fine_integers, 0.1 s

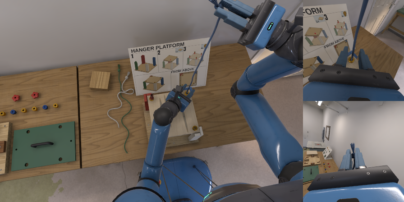R 499 -45 1583, 55 82 17, 70 -56 43, 14. L 501 -49 1086, 60 -66 -45, -74 -67 0, 34. Base. Camera 175 172 1940, 33 -5 -94, -16 -99 -1
49854,-4488,158279,-13542,-11833,-20694,1437,50081,-4868,108584,21580,-9635,13333,3421,0,0,0

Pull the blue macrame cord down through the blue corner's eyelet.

49960,-4585,158238,-13547,-11822,-20691,1105,50199,-4881,108539,21473,-9575,13438,21,0,3,-1
